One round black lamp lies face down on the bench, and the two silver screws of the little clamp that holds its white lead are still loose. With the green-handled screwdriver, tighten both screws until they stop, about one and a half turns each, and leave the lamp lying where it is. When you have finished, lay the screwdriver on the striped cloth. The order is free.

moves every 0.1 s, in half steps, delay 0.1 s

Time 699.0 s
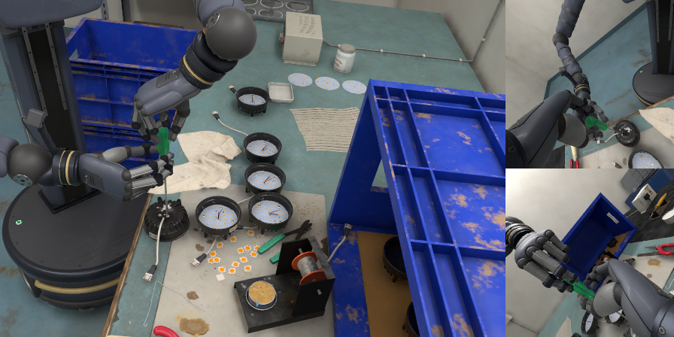C542 R465635402581500559559500419018t515530624i524563626m506563625r490540566l478539559e338611396 L466624403500600499600500505011t516466624i525440625m506442625r490457556l478458550e471578475

Rt500498500i500494500m500495500
Ri500499500m500495500
Rt500501500i500497499m500499500
Rt501511498i499494498m500497498r500500499
Rt502519495i498490497m499493496r500500497l501500497
Rt502522493i498488496m499490495
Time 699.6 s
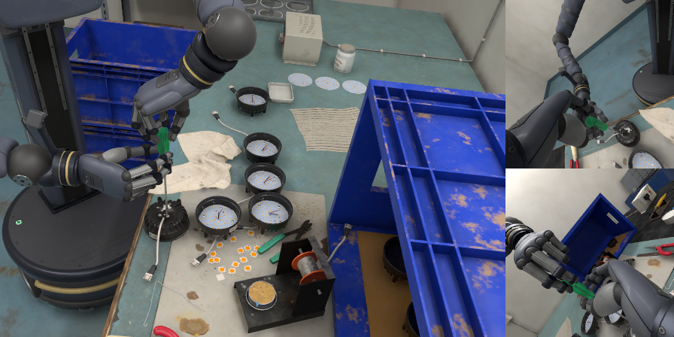C542 R465635402581500559559500419015t515530624i524561626m506560626r490540566l478539559e338611396 L466624403500600500600500505011t516467624i525440625m506442625r490457556l478458550e471578475

Rr500500497 Lt501477491
Ri498487496m500490496r500500497l501500498 Lm500511495
R500504500r500500497l500500498
R500506500r500500497l500500498
hold
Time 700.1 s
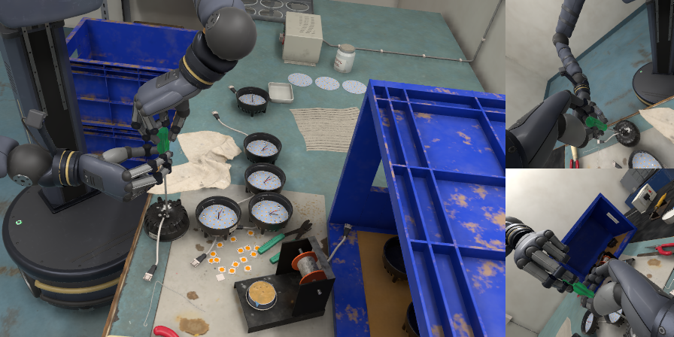C542 R465635402581500559559500419013t515531624i525560626m507559625r490540561l479540555e338611396 L466623403500600500600500505011t515467624i525440625m506441625r490457556l478458550e471578475

Rt501521493i497488495r500501497l500501498
hold
hold
Rr499501498l500501498 L502500499500500500500
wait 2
Rr500502499
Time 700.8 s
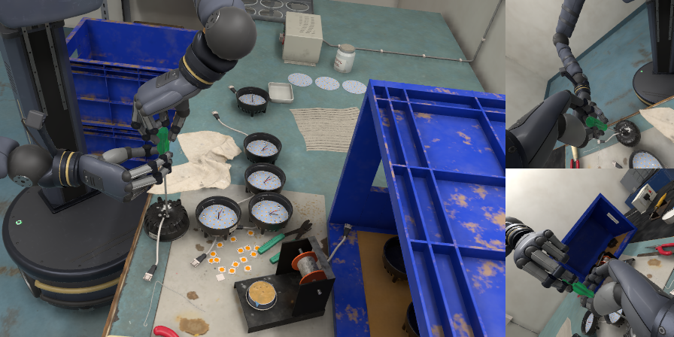C542 R465635402581499559559500419013t515531624i524560626m507559625r490541556l478541551e338611396 L466623402500600499600500505011t515467624i525440625m506441625r490457556l478458550e471578475

Lt502479492i497513495m500510495
Lt501490497i498506498m500505498
Lt500501500i500499500m500499500
Lt500502500i500498500m500498500
L500502500t500503500i500497500m500497500
Lt500504500i500497500m500496500
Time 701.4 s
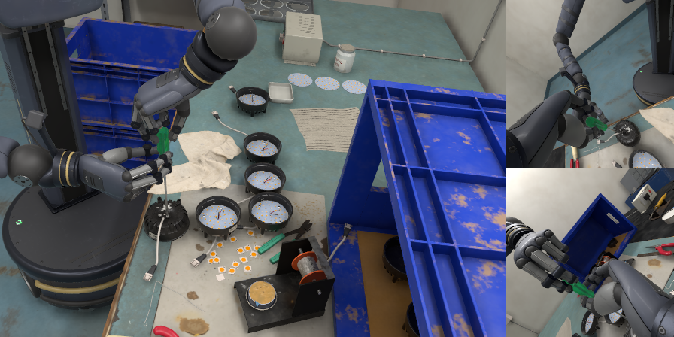C542 R465635402581499559559500419013t515531624i524560626m507559625r490543556l478541551e338611396 L466623403500600499600500505014t515468624i525438625m506440625r490457556l478458550e471578475

Lt500505500i499495500m500493500r500502502l500501501
Lr500502506l501502505
Lr500500505l500502504
Lr500501504l501501506
Lr500500502
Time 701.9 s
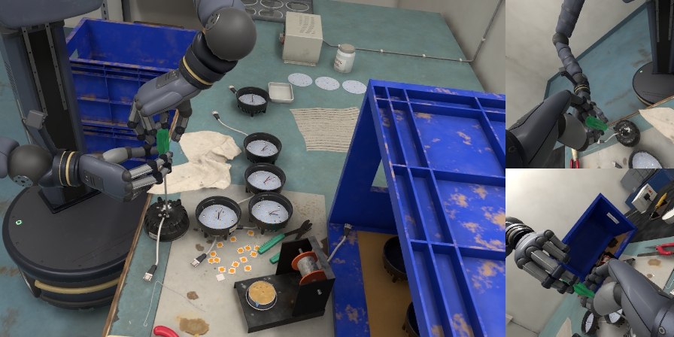C542 R465635402581499559559500419013t515531624i524560626m507558625r490543556l478541551e338611396 L466624403500600499600500505026t515474624i524433625m506432625r490459561l478460555e471578475

L499500503r500500502l501500504
L497500507503498501500r500500502l500500502
L499500506503480501500
L501500502500456500500r499500502l500500501
L502500503500440500500
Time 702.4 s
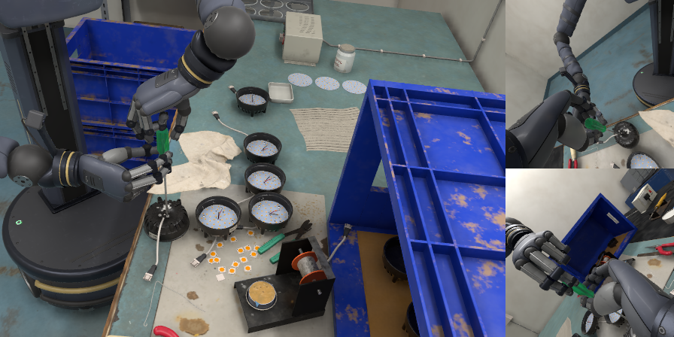C542 R465635402581499559559500419013t515531624i524560626m507558625r490543556l478541551e338611396 L465624403500600501599500511026t515474624i524433625m506432625r491459564l479461559e475579478

L501498502498426501500r500500502e578508575
L500500500498410501500
L500500500498404501500r500501501
L498500501498408501500
L498498501500414500500e526454540
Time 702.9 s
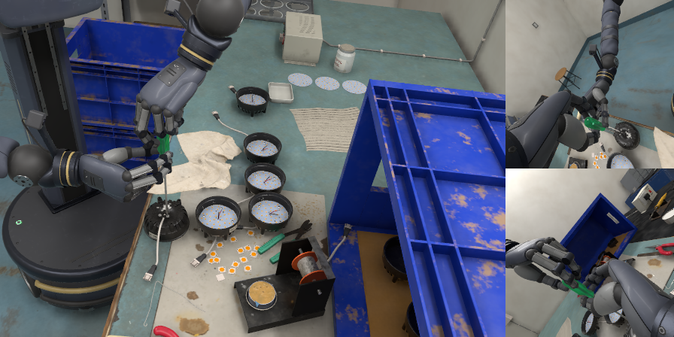C542 R465635402581499559559500419013t515531624i524560626m507558625r490543556l478541551e338611396 L466624404501600501568499573026t515474624i524433625m506432625r490459566l479461560e495581497

L499498498500418500500
L499500498500420500500e503462508
L499500498500416500500e497500495
L500500500500408500500e486518476
L502500499498400501500
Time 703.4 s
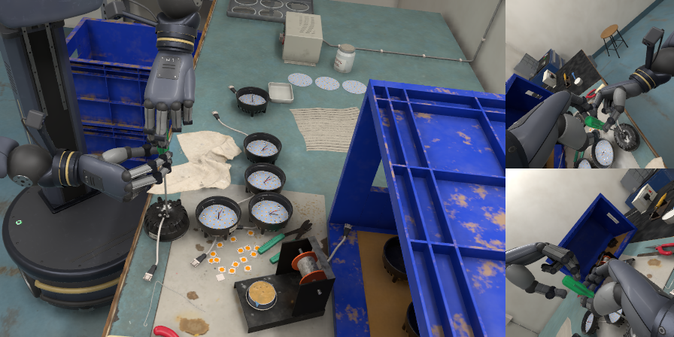C542 R465635402581499559559500419013t515531624i524560626m507558625r490543556l478541551e338611396 L466624404500600501490499600026t515474624i524433625m506432625r490460566l479461560e497574500

Rt500521493i498488496m499492497 L501500497500396500500e459488445
L499502498500394500500
L501500497501394497500e439490433
L501498497502394499500e427484429
L500500500502394499500
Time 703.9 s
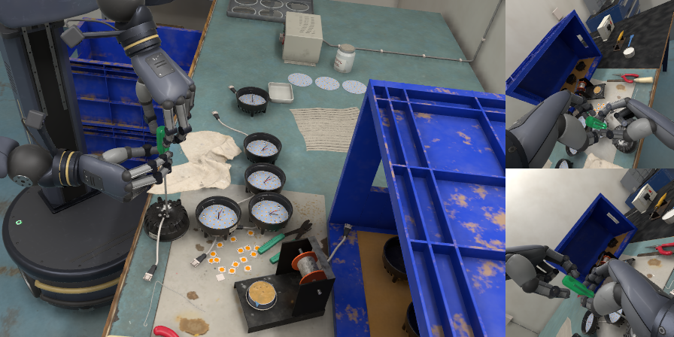C542 R465635402581499559559500419013t515531624i524560626m507559625r490543556l478541551e338611396 L466623403500600500414500551026t515474624i524433625m506432625r490460566l479461560e484571485

L500500500502394499500e416508433
L500500500502394499500
L498502501503410501500
L497504502502452499500
L499500503500486500500
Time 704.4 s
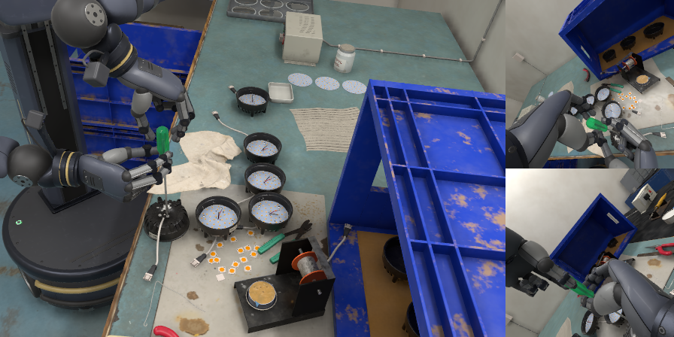C542 R465635402581499559559500419013t515531624i524560626m507559625r490543556l478541551e338610396 L465623403500600500406500466026t515474624i524433625m506432625r490460566l479461560e464574471

L504500502500498500500
L503500501
hold
Li499501500
L501500497t500493499i499504499m500503499r500500499l500500499
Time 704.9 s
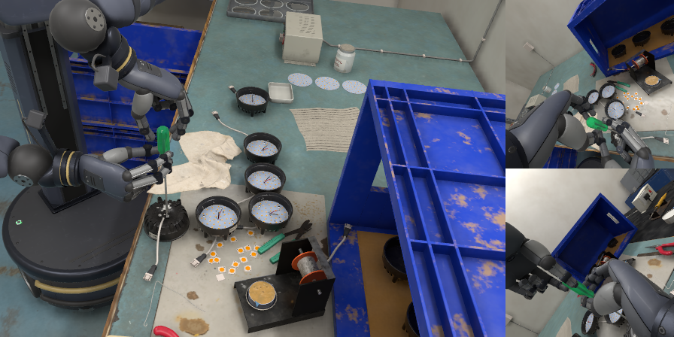C542 R465635402581499559559500419013t515531624i524560626m507559625r490543556l478541551e338610396 L465623404500600500407500464026t515474624i524433625m506432625r490460566l479461560e464574471

L501500497t500495500i500506500m500505500r501500500l500501500
Lt500490500m500510500r500500501
Lt500496501i500504501r500500501
Lt500503501i499500500m500504501
Lt500496499i499504499m500501499
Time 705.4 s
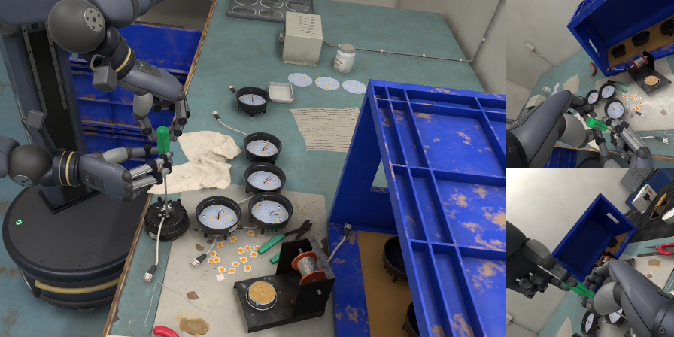C542 R465635402581499559559500419013t515532624i524560626m507559625r490543556l478541551e338610396 L465623403500600500407500464014t515468625i524438626m506440625r490460566l478461560e464574471

L502502499t502483494i499509497m499506497r500500498l501499498
Lt503472489i498515495m499512494r500500497
Lt504469487i497516494m499514493l501499497
Lt504470487i497517493m500514493r500500497
Lr500500497l501500498
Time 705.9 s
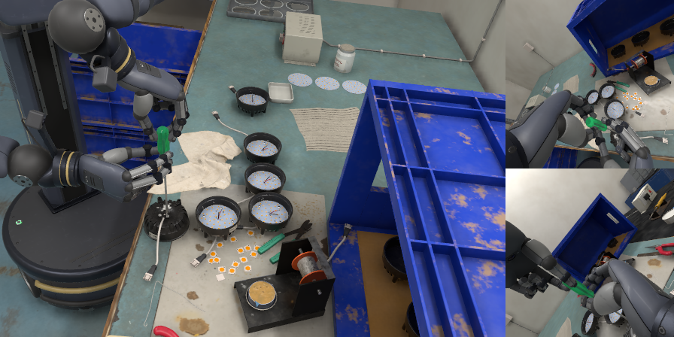C542 R465635402581499559559500419013t515532624i524560626m507559626r490543556l478541551e338610396 L465623403500600501407500464011t515466624i523439625m506442625r490460564l479460557e464574471

Lt504471488r500500497l500500498
Lt503472488i497516494m499512494r500500497l500500498
Lt503474489i497515495r500500497l500500498
Lt502475490i497514495m498511495l500499498
Lt502476490r500499497l500499498
Lt501485495i498508497m499506497r500500499l500500499
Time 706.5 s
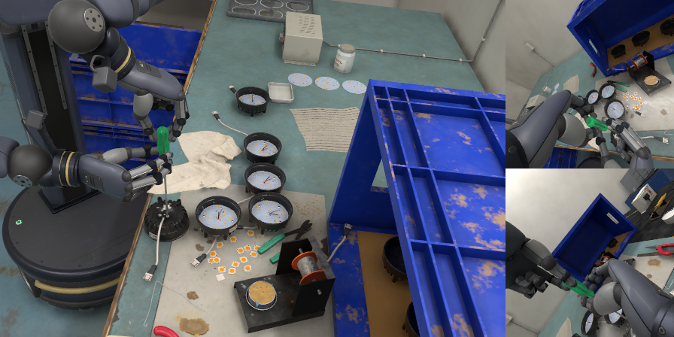C542 R465635402581499558558500419013t515532624i524560626m507559626r490543556l478541551e338610396 L465623403500600501407500464011t515467624i524439626m507442625r490460559l479460554e463574471

Lt501498500i500502500m501501500r500500501l500501501
Lt501501500i500499500m501499500
Lt501502500i500498500m501497500
Lt500503500i500496500m501496500
Lt500503500m501496500
hold
